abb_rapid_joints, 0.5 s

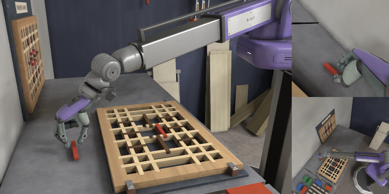R joints -37 78 303 -9 -42 15, 756 526 840, 0 -1 -100, 89 45 0, 22, tips 15 29 121, 23 66 123, 6 66 123, -9 31 78, -18 32 70. Torso joints 700. Base. Camera 519 1143 1202, 5 -94 -34, -100 -5 0
MoveAbsJ [-37.0,78.4,302.9,-9.4,-42.1,14.8], vmax, fine, tool0;
g_MoveTo 22.3;
Set_thumb [14.6,28.8,121.5];
Set_index [23.4,66.2,122.9];
Set_middle [6.3,66.0,122.7];
Set_ring [-8.5,31.4,78.5];
Set_little [-18.3,32.3,70.1];
Set_torso [699.9];
Set_base [0.0,0.0,0.0];

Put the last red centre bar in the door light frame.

MoveAbsJ [-37.1,77.3,305.1,-9.6,-41.1,15.2], vmax, fine, tool0;
g_MoveTo 21.0;
Set_thumb [14.6,29.8,121.5];
Set_index [24.2,65.9,122.9];
Set_middle [6.3,65.0,122.7];
Set_ring [-8.5,31.4,77.8];
Set_little [-18.0,32.7,70.2];
Set_base [-0.1,0.2,0.0];
